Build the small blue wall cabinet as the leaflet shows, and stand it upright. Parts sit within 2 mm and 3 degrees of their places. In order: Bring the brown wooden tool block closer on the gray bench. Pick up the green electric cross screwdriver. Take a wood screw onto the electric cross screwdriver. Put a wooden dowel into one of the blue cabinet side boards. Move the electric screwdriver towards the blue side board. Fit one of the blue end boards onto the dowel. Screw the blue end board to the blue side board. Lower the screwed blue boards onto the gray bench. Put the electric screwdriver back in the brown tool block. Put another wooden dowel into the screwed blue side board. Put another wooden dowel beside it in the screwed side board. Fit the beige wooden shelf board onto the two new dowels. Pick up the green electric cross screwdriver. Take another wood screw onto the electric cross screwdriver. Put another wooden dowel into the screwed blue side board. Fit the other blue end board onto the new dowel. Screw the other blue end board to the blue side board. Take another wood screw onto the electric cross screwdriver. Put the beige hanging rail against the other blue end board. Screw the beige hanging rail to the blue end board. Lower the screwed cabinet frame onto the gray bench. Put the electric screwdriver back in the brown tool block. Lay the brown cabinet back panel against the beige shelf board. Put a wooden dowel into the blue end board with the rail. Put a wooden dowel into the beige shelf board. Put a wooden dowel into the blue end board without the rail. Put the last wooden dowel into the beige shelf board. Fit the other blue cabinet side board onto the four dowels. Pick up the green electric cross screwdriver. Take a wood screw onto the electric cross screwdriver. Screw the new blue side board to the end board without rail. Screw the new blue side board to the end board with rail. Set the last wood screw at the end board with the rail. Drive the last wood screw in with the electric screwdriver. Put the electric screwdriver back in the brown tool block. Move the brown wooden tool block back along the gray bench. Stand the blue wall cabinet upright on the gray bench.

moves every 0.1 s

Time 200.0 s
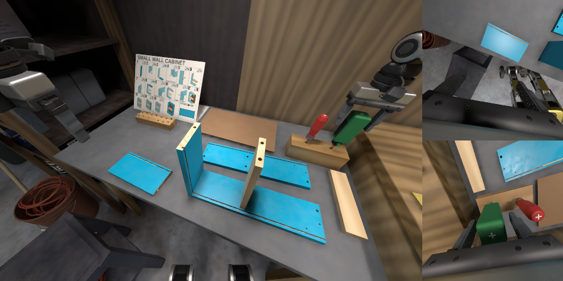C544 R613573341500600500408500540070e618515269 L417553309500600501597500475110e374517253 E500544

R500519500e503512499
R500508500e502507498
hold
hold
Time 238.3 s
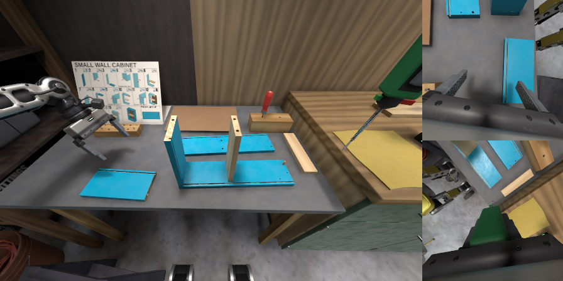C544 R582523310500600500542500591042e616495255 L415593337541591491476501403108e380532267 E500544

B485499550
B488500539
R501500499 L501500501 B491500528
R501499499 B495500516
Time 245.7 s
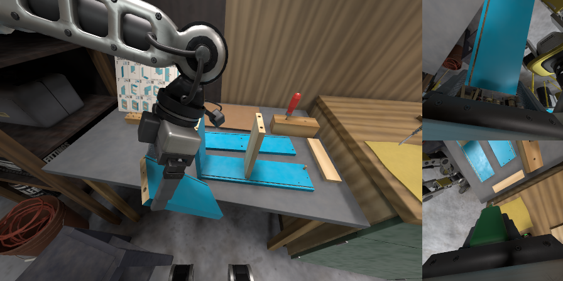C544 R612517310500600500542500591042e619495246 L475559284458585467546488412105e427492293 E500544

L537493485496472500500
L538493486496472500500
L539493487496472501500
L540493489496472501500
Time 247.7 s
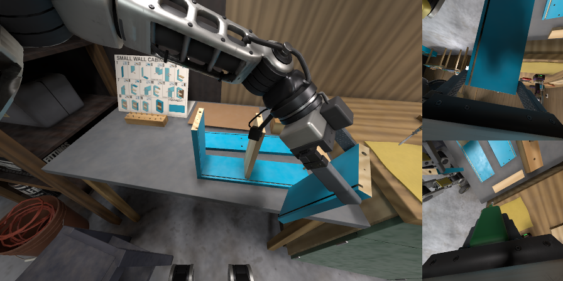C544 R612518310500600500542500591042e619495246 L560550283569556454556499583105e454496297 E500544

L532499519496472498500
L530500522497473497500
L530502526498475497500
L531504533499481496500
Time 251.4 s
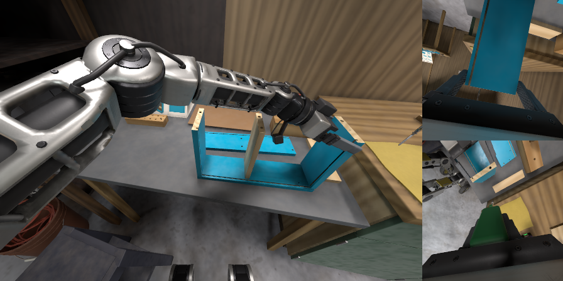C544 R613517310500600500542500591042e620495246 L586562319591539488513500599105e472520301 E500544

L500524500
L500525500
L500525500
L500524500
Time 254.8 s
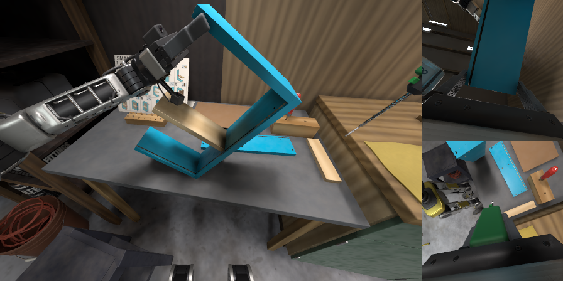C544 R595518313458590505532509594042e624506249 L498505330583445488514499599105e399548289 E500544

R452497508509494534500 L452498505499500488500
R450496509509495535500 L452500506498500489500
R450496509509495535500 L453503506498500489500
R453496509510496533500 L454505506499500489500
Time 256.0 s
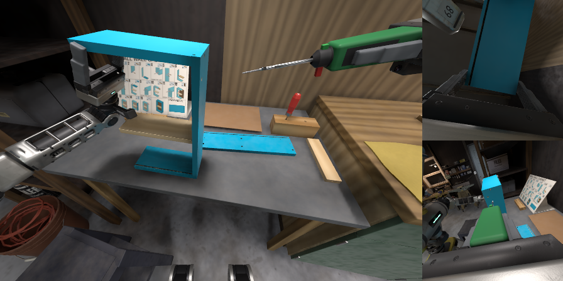C544 R557516321403519512513504599042e629529248 L442514337546411493513499599105e390561274 E500544

R490499501502500507500e499518505 L482509502499501495500e501505498
R487498502503499508500e498517506 L488506501499501497500e500502498
R476500504504499511500e496520511 L493503500
R466502506504500511500e494524515 L498501500
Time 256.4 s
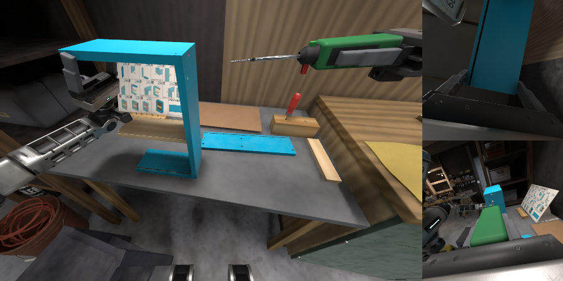C544 R552517322401509512512502599042e628537251 L436517338540409494513499599105e390562273 E500544

R464504507502500508500e491525520
R470504505e490521520
R483502502e494513511 L502499499500501501500
R494500500
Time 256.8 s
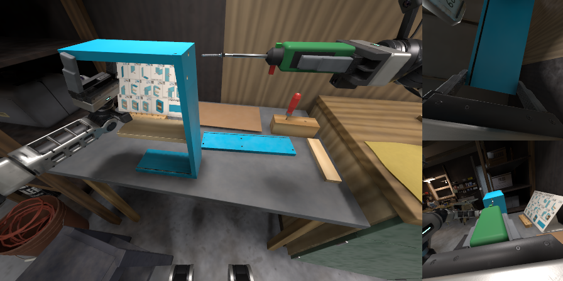C544 R538518324401499512512501599042e624546258 L436517338540409494513499599105e390562273 E500544

R500499500 L501499499
hold
hold
hold
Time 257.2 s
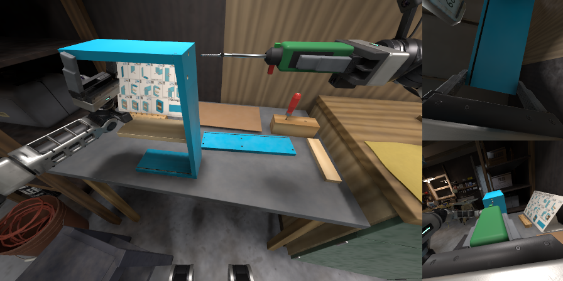C544 R538518324401499512512501599042e624546258 L436517338540409494513499599105e390562273 E500544

hold
R495498499 L499501499500501500500
R490498498500501501500 L497501500
R488498497e497506504 L498501500500501500500
R489498498e496507506 L500500499
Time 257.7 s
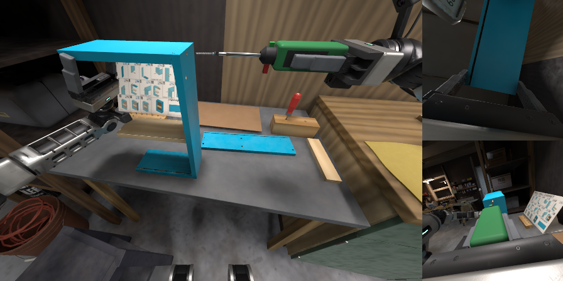C544 R535518324401499513513501599042e623547259 L435518338539408494513499599105e391562273 E500544

Re497504505
R498498499
R498499499501500500500
R496499500e497505504
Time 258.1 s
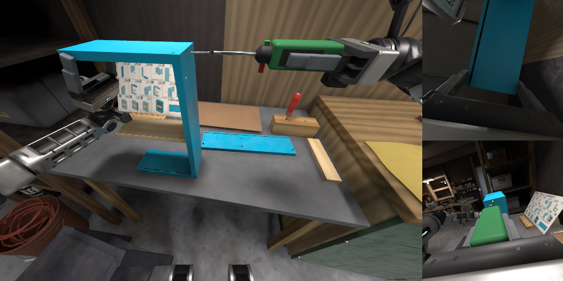C544 R533517323401499513513500599042e623548261 L435518338539408494513499599105e390562273 E500544

R493500501e495507507
R492499501e495507507
R491499500e496505506
R491499500
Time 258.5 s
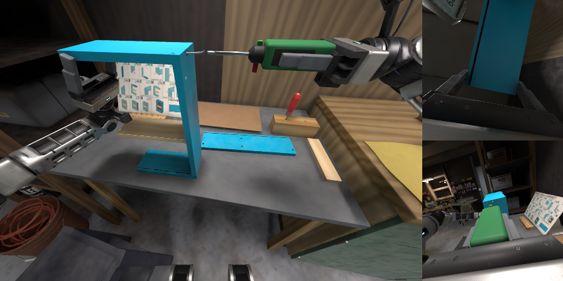C544 R530518324401499513513500599042e621551263 L435518338539408494513499599105e390562273 E500544

R493500500
R496499501
hold
R500499500
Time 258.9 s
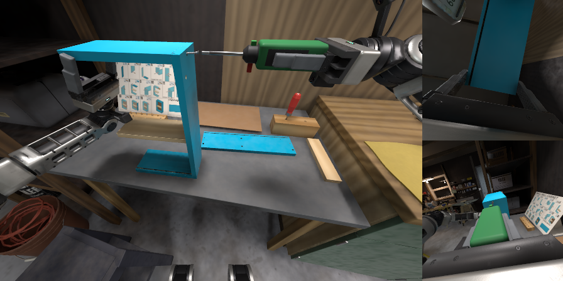C544 R527518324401499513513500599042e620551265 L435518338539408494513499599105e390562273 E500544

hold
hold
hold
R499499500
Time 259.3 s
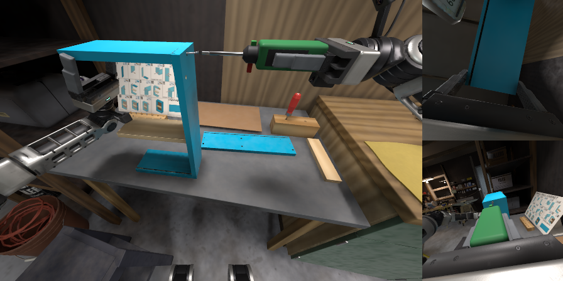C544 R527518324401499513513500599042e620551265 L435518338539408494513499599105e390562273 E500544

R497499500
R495499500
R495499500
R495499500
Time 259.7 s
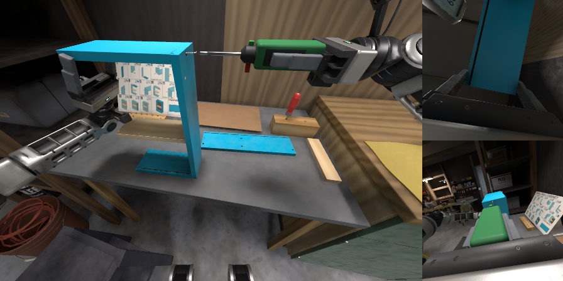C544 R526518324401499513513500599042e619551266 L435518338539408494513499599105e390562273 E500544

hold
hold
hold
hold
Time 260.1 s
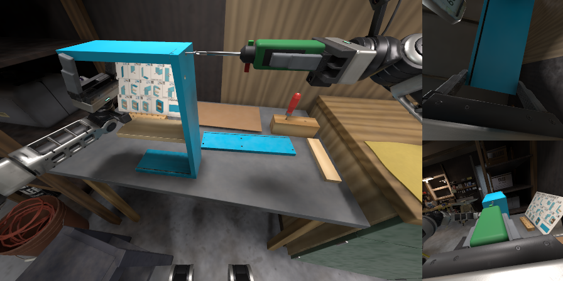C544 R526518324401499513513500599042e619551266 L435518338539408494513499599105e390562273 E500544

R496499500
hold
hold
hold
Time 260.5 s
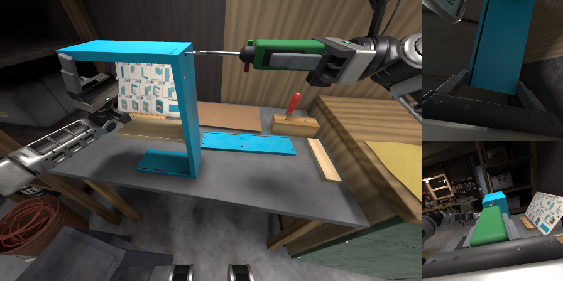C544 R526518324401499513513500599042e619551266 L435518338539408494513499599105e390562273 E500544

hold
R496499500 L503499499
R495499500 L504499499
R494499500 L505499499
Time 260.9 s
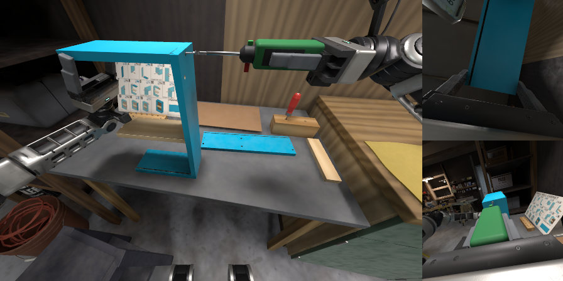C544 R526518324401499513513500599042e619551266 L435518338539408494513499599105e390562273 E500544

R493499500 L507499498
L508499498
L509499498
R492500500
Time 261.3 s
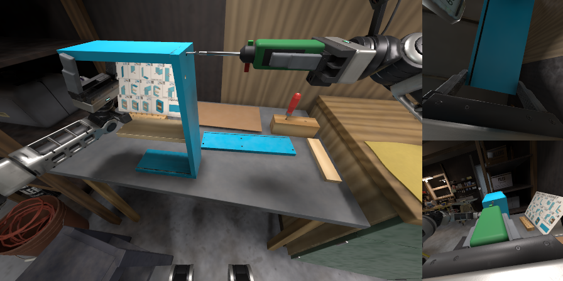C544 R526518325401500513513500599042e619551266 L435518338539408495513500599105e390563273 E500544

hold
R492499499 L508499497
hold
hold
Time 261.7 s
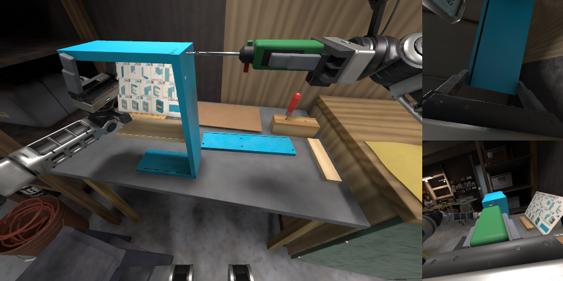C544 R526518325401500513513500599042e619551266 L435518338539408495513500599105e390563273 E500544

hold
hold
R493499500
R491499500
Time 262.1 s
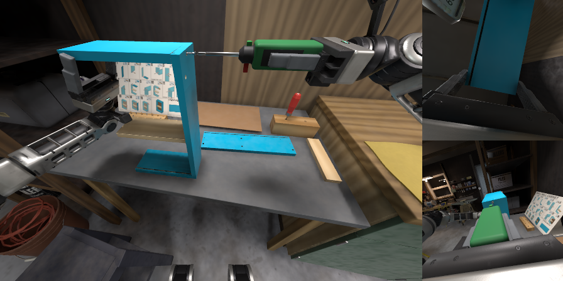C544 R526518325401500513513499599042e619551266 L435518338539408495513500599105e390563273 E500544

R490499500
hold
R490499500
R490499500
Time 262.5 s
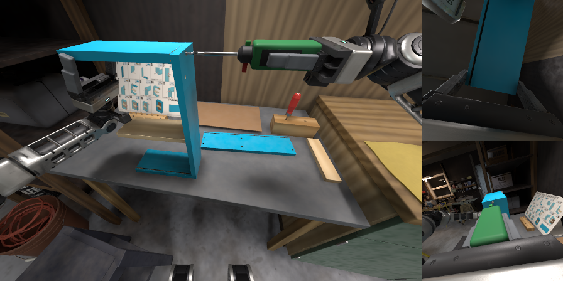C544 R525518325401500513513499599042e619551267 L435518338539408495513500599105e390563273 E500544

R490499500
R489499500
hold
hold
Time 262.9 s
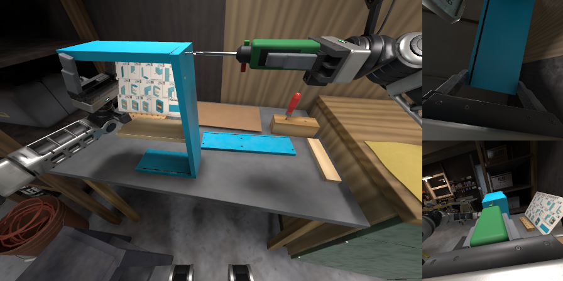C544 R524518325401500513513499599042e618551267 L435518338539408495512500599105e390562273 E500544

R490499500
R489499500
hold
hold
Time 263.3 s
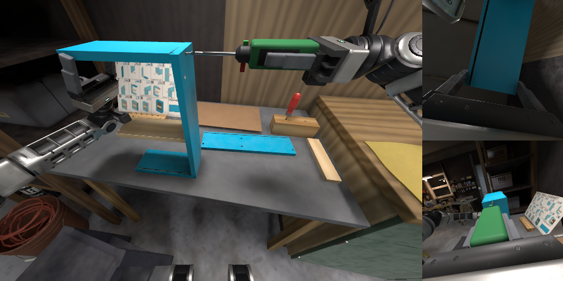C544 R524518325401500513513499599042e618551268 L435518338539408495512500599105e390562273 E500544

R490499499
R490499499
R489499499
hold
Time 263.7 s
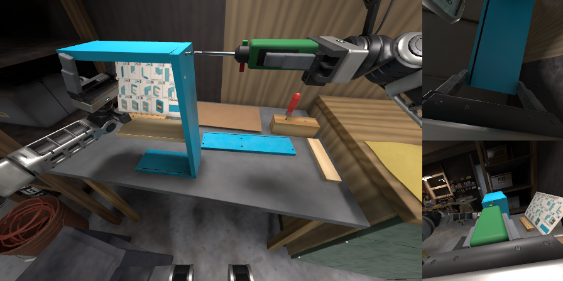C544 R524518325401500513513499599042e618551268 L435518338539408495512500599105e390562273 E500544

R489499500
hold
hold
hold
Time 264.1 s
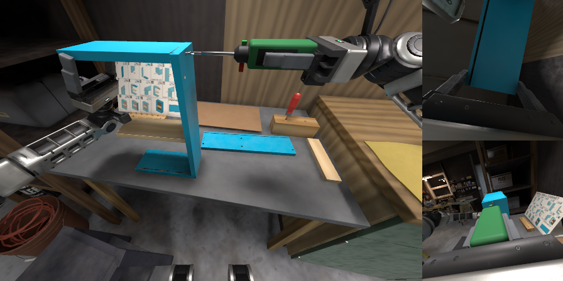C544 R523518325401500513513499599042e618551268 L435518338539408495512500599105e390562272 E500544

hold
R489499499
R488499500
R487499500
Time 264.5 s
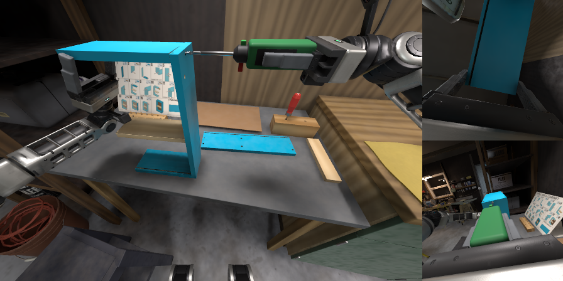C544 R523518325401500513513499599042e618551268 L435518338539408496512500599105e390562273 E500544

R487499500
hold
R487499499
hold
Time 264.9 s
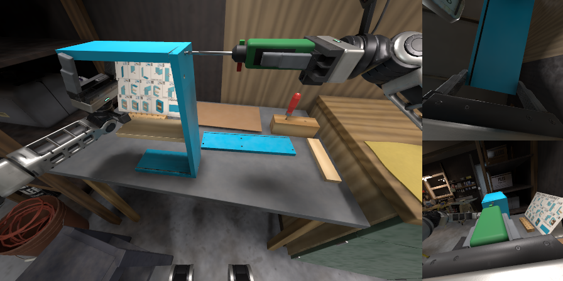C544 R522517325401500513513499599042e618551269 L434518338539408496512500599105e390562272 E500544

R487500499
R487500500
hold
R487499500
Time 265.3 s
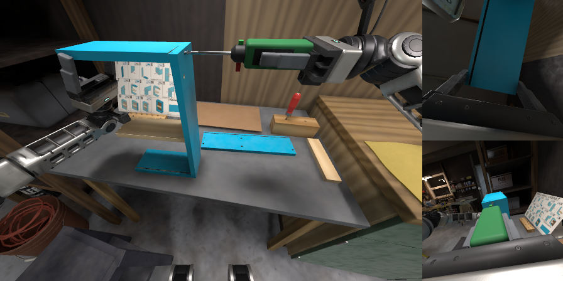C544 R522517325401500513513498599042e617551269 L434518338539408496512501599105e390562272 E500544

R487499499
hold
R487500499
hold
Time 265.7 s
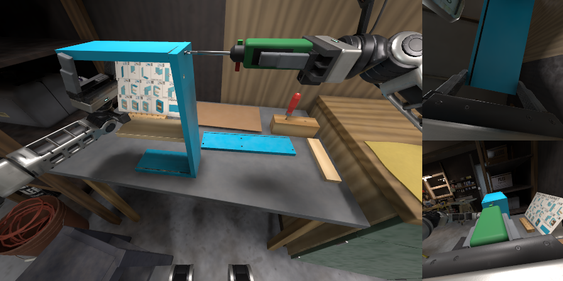C544 R522517325401500513513498599042e617551269 L434518338539408496512501599105e390562272 E500544

hold
R487500499
hold
R487500500
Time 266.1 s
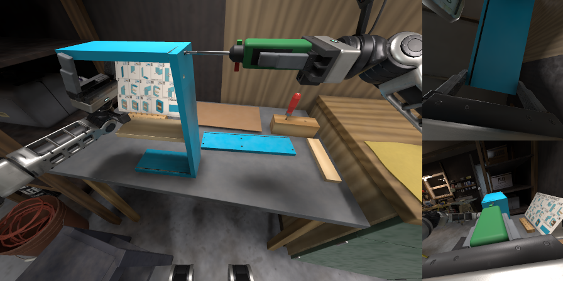C544 R521517325401500513513498599042e617551270 L434518338539408496512501599105e390562272 E500544

R487500500
hold
R487499499
R487499499
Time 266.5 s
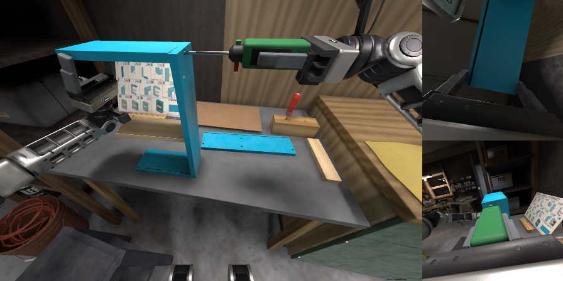C544 R521517325401500513513498599042e617551270 L434518338538408495512500599105e390562272 E500544

hold
R487500499
hold
hold
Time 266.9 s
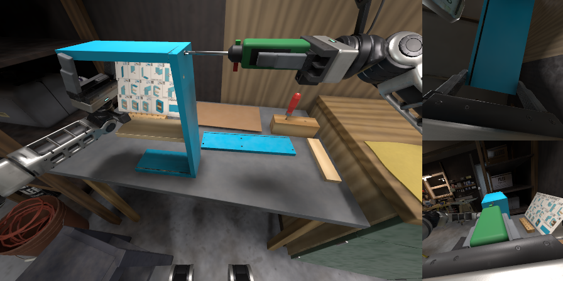C544 R521517325401500513513498599042e617551270 L434518338538408495512500599105e390562272 E500544

hold
R487499500
hold
hold
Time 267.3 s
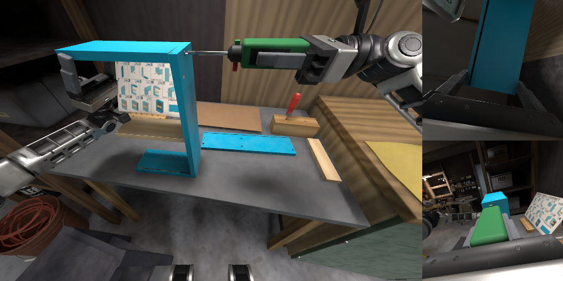C544 R520517326401500513513498599042e617551270 L434518338538408495512500599105e390563272 E500544

R487500499
hold
R486499499
hold
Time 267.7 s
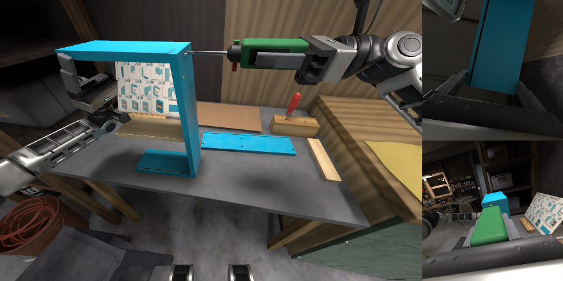C544 R520517326401500513513498599042e617551270 L434518338538408495512500599105e390563273 E500544

hold
hold
hold
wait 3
R487500500
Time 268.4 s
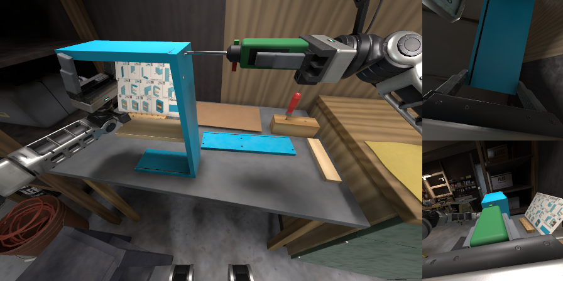C544 R520517326401500513513497599042e617551270 L434518338538408495512500599105e390563273 E500544

R486500500
hold
hold
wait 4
R489500498 L510499497
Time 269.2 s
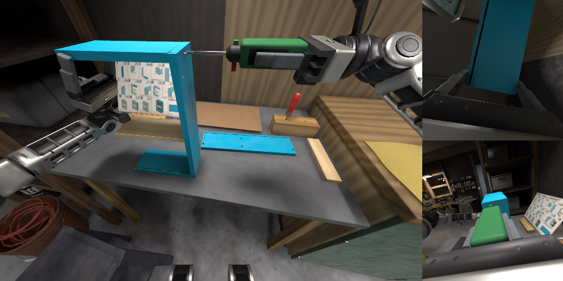C544 R520517326401500513513497599042e616551271 L434518338538408495512500599105e390563273 E500544

R492500498 L507499497
R497499498
R504500497
R516500496
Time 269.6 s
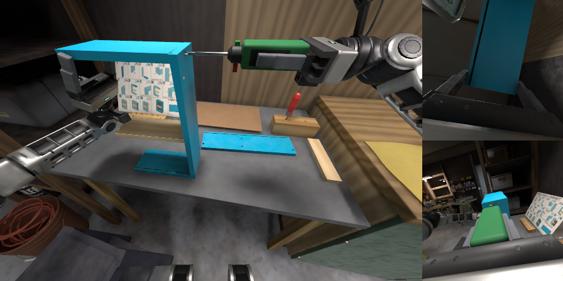C544 R521518325401499513513499599042e617552269 L435518338539408495513500599105e390562273 E500544

R525499495
R526499496
R520499497e504504489 L501501499
R511499499e500506496
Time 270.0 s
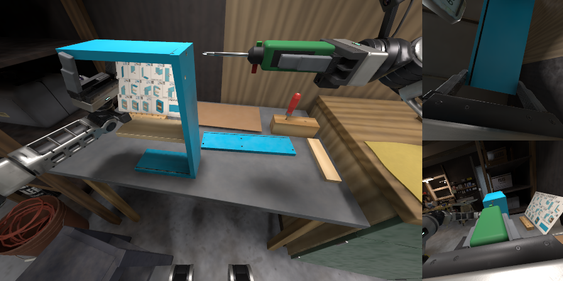C544 R531518323401499513513500599042e621552263 L435517338539408494513500599105e390562273 E500544

hold
hold
hold
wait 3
L500499500
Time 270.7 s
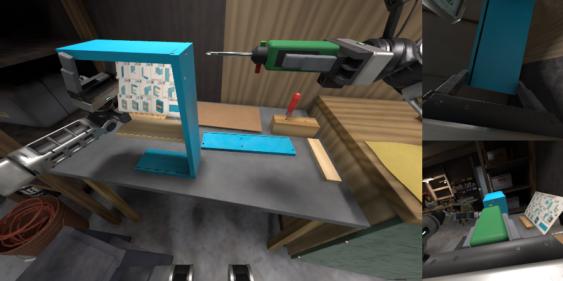C544 R531518323401499513513500599042e620553263 L435517338539408494513500599105e390562273 E500544

hold
hold
L501499498501500500500
L501500498500500500510
R500489500 L500500499
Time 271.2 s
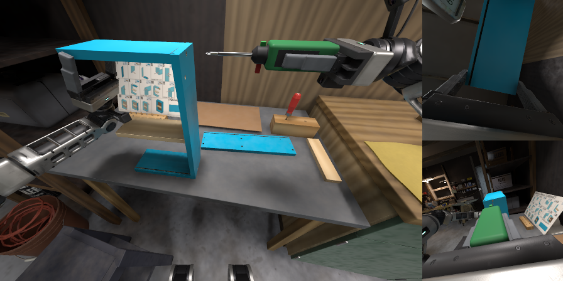C544 R531518323401499513513500599042e620553263 L435517338539408495513500599110e390562273 E500544

R500474500
R500456500
R500441500
R500442500
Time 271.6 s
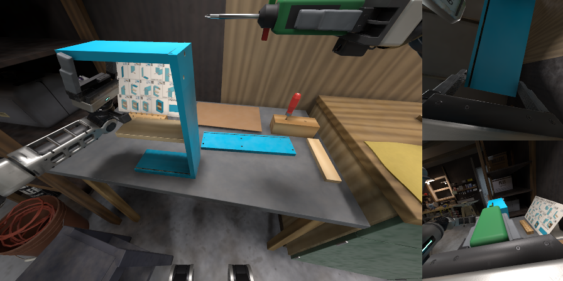C544 R531501324401499513513500599042e618546270 L435517338539408495513500599110e390562273 E500544

R500454500
R500473500
R500488499
hold
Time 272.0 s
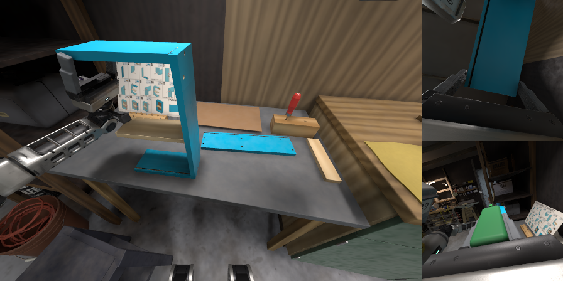C544 R531488324401499513513500599042e616540276 L435517338539408495513500599110e390562273 E500544

hold
R500500500
hold
L494501501501500500500
L486503502
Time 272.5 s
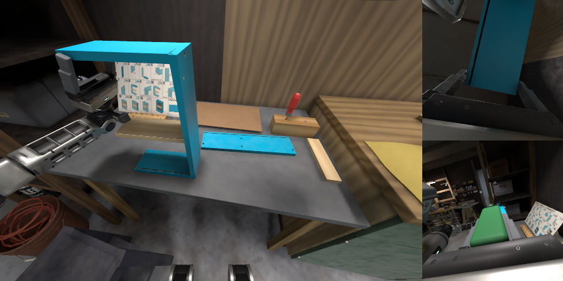C544 R531488323401499513513500599042e616540276 L433518338539408494513499599110e390562273 E500544

L475504503
L464504503501499501500
L461495495506496505500
L466483485512492510500
